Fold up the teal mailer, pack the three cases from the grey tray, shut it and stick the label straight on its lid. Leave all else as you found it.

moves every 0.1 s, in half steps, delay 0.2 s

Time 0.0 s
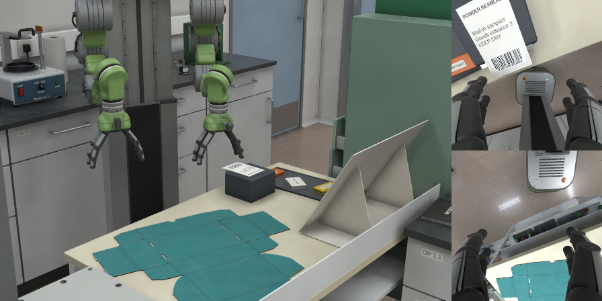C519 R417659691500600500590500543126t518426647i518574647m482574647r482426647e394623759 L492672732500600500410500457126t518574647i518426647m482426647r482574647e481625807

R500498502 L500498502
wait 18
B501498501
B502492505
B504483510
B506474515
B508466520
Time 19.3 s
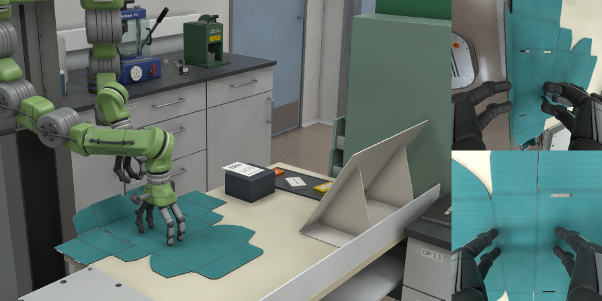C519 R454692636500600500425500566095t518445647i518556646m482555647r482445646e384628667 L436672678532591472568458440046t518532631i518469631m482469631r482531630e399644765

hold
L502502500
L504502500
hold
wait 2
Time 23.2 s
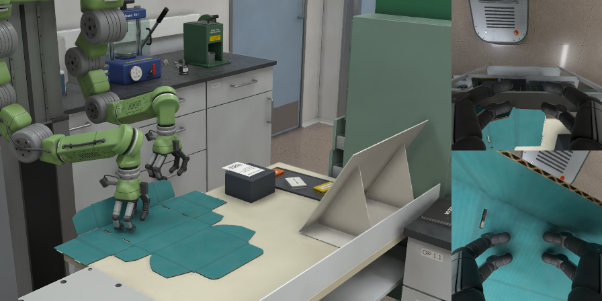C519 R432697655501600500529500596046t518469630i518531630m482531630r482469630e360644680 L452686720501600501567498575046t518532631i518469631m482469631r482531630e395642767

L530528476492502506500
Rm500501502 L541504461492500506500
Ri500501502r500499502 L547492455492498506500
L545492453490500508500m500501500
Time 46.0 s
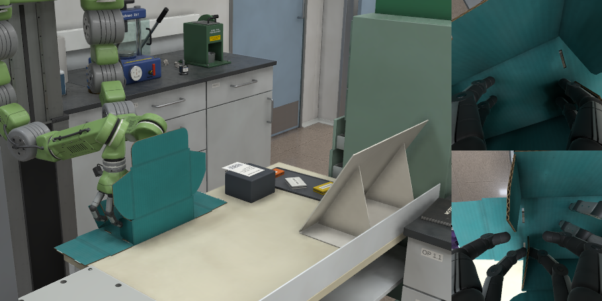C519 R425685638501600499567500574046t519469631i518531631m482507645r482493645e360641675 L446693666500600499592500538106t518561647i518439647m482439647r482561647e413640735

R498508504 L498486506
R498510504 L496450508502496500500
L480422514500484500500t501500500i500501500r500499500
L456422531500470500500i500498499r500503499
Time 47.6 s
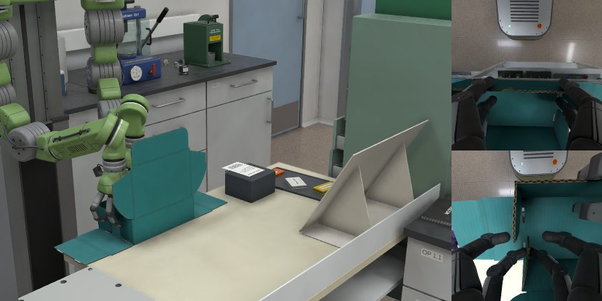C519 R425685639501600500567500574046t519469631i518531631m482507644r482494644e360641675 L435681674499600500567500574106t519561647i518439647m482439646r482561647e408641742

hold
L500500502
R496508502502500502500t500497508i500494503m500489494r500509494
Rt500512506m500486493r500512494
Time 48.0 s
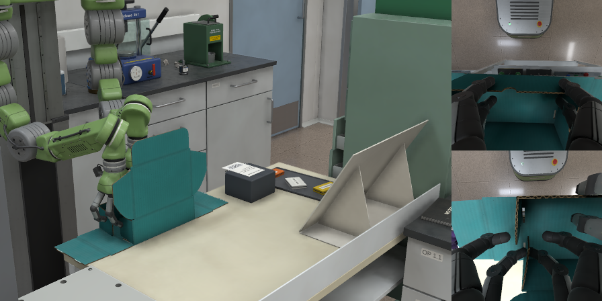C519 R425685639501600500567500574046t519469631i518531631m482507644r482494644e360641675 L436681673500600500568500574106t518561647i518439647m482439646r482561647e408641742

Rt500508509i500494504
Rt500516502i500494503m500487494r500512494
Rt500517500i500493503
Rt500516500i500493503
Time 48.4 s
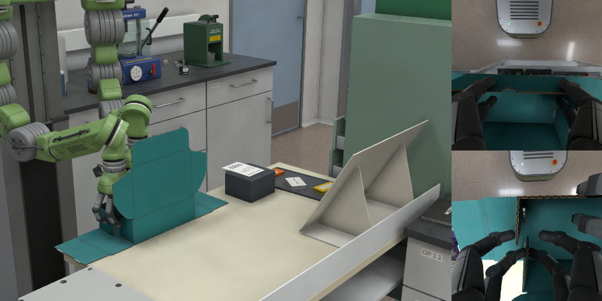C519 R425685639501600500567500574031t519478640i518525635m482507644r482493643e360641675 L436681673500600500568500574106t518561647i518439647m482439646r482561647e408641742

Rt500509504i500493502
Rt500511502i500493502m500487493
Rt500513499i500493502
hold
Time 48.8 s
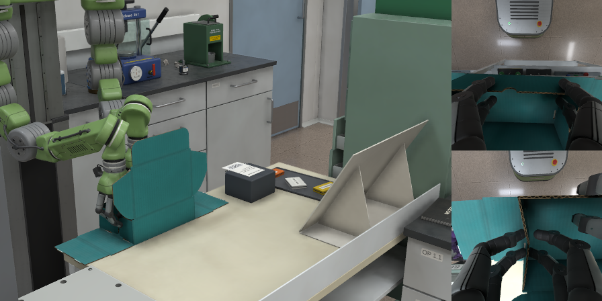C519 R425685639501600500567500574007t519494642i518517638m482507643r482493643e360641675 L436681673500600500568500574106t518561647i518439647m482439646r482561647e408641742

R498506504
Rt500508495i500493501
Rt499511494i500493502r500512494
Rt499513492 L500494500t501503500i500497500m500497501r500503500
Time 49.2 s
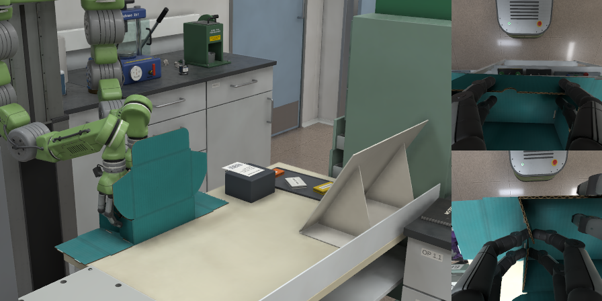C519 R425685639501600500567500574000t519500642i518516641m482507643r482493643e360641675 L436681673500600500567500574105t518561647i518440647m482439646r482561647e408641742

R498508502t499514492i500493500m500487493 L500468500t501508500i500490500m500492501r500509500
R498510502t500515491 L504444506t500510501i500483499m500488501r500513500
Rt500515490i500492499r500511494 L528450530498500502500i500483498m500491500
L557474555496500504500t500506499i500492499
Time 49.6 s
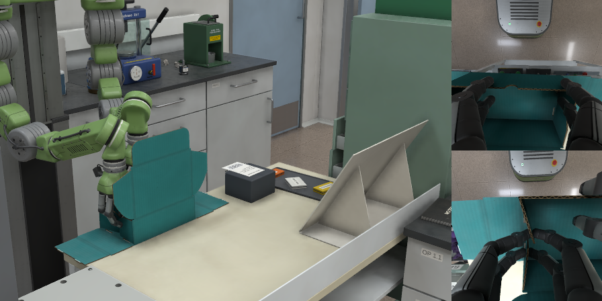C519 R425685639500600500567500574000t518502642i518516643m482507643r482493643e360641675 L437675674500600500567500574122t519568647i518430647m482431647r482569647e409637741

L569494571494500504500t500503499i500501501r500501500
L569504575494500504500i500505502
L565510575496500504500i500504501
L563514575496500504500
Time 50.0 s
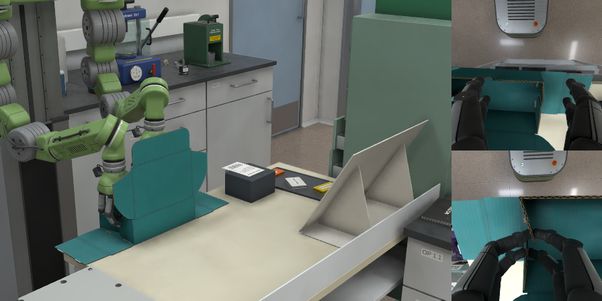C519 R425685639500600500567499574000t518503642i518516643m482506643r482492643e360641675 L450672687497600495567506574126t518574646i518424646m482427647r482574647e410636749

L563516575496500504500
L563516577498500504500
L563514577498500504500
L563514577496500502500
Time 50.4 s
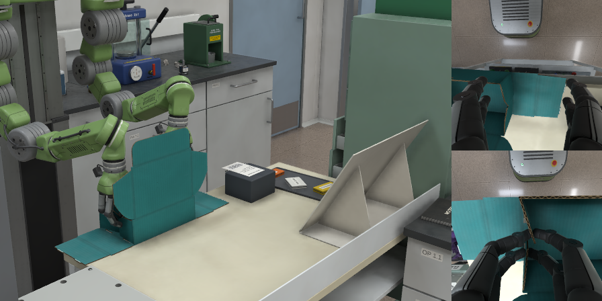C519 R425685639500600500567499574000t518503642i518516643m482506643r482492643e360641675 L463675704493599492567511573126t518574646i518426647m482427647r482574647e411637755

L563516575496500502500
L563516575496500504500
L561520573
L559530569498500502500
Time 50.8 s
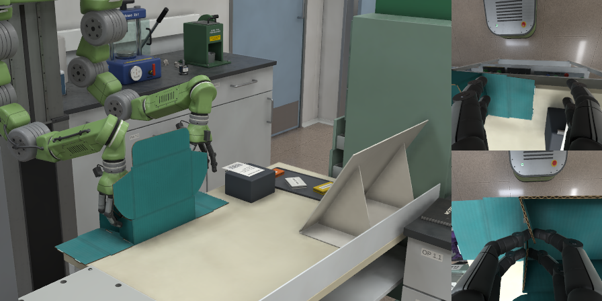C519 R425685639500600500567499574000t518503642i518516643m482506643r482492643e360641675 L477679720489599488567516573126t518574646i518426647m482427647r482574647e415636757

L553548561
L545558549
L524540530
L508514510
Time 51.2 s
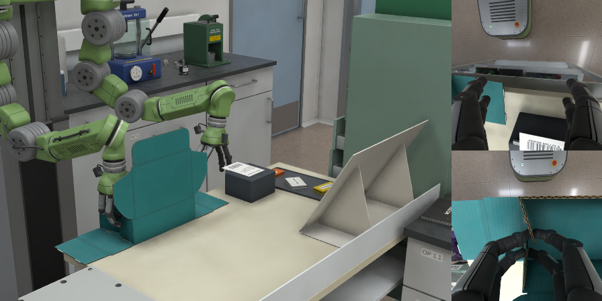C519 R425685639500600500567499574000t518503642i518516643m482506643r482492643e360641675 L488688734487598487567518572126t518574646i518426647m482427647r482574647e422639758

hold
hold
hold
hold
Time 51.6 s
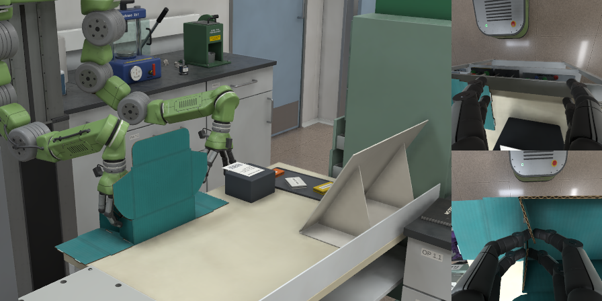C519 R425685639500600500567499574000t518503642i518517643m482506643r482492643e360641675 L489690735488598487567518572126t518574646i518426647m482427647r482574647e422639759

L498500500
hold
L498498500
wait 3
R498512502 L500542500
L500580500500502500500
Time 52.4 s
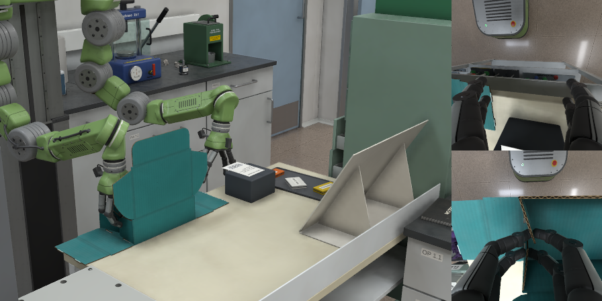C519 R425685639500600500567499574000t518503642i518516643m482506643r482492643e360641675 L489690735488598487567517572126t518574646i518426647m482427647r482574647e422639759

L496578494
R498512502 L492550490
L488524488
R496512502 L488498488
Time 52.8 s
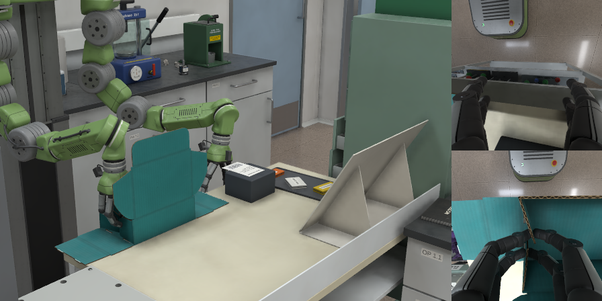C519 R425686639500600500567499574000t518503641i518516643m482506643r482492643e360641675 L489704734488598487567518572126t518574646i518426647m482427647r482574647e421644758

L490470490502500496500
L492444492506500494500
L488420488510500490500m500498499
L482408482514500488500
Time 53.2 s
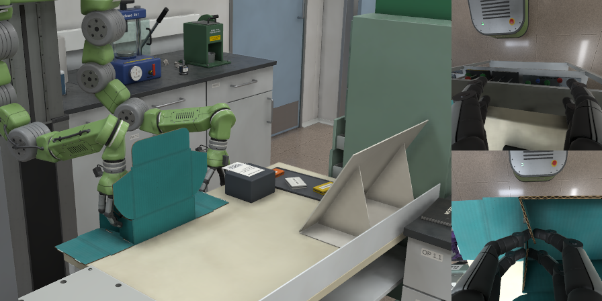C519 R425686639500600500567499574000t518503641i518517643m482506643r482492643e360641675 L487701732490599489568515572126t518574646i518426647m482428648r482574647e418644758

L474410474514500490500m500496498
L470420468508500494500m500495498
L468438464m500494497
Re498508502 L470456466496500504500m500494497e492464498
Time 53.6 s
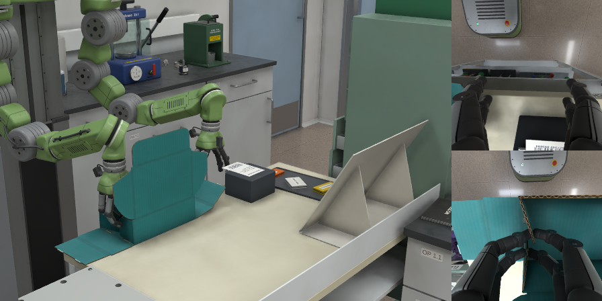C519 R425685639500600500567499574000t518503641i518517643m482506643r482492643e360641675 L483683728498600497568503573126t518574646i518426647m482430648r482574647e414638757

L482476480m500494497
Lm500494498
L498500500m500494498
hold
